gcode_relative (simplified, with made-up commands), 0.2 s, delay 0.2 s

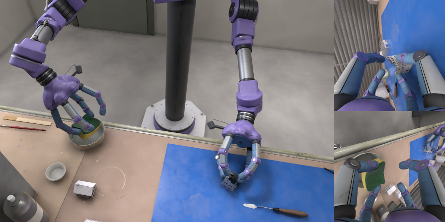R 617 -544 117, 40 47 -79, 90 -2 44, 84, tips 0 -54 179, 50 0 179, 0 50 179, -56 3 180. L 922 -134 63, 78 -54 -33, -59 -45 -67, 49, tips 0 38 178, 31 0 176, 0 -31 175, -37 -2 178. Camera 1225 -462 825, -62 20 -76, 29 96 2

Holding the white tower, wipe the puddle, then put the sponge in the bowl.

T1 G91 G1 X1.3 Y1.1 Z-13.1 A0.0 B0.0 C0.0 S84.3
T1 M100 (thumb) 0.0 -1.9 -0.4
T1 M100 (index) 2.6 0.0 0.0
T1 M100 (middle) 0.0 2.6 0.0
T1 M100 (ring) -2.2 0.3 -0.2
T2 G91 G1 X0.0 Y0.1 Z0.0 A0.0 B0.0 C0.0 S45.0
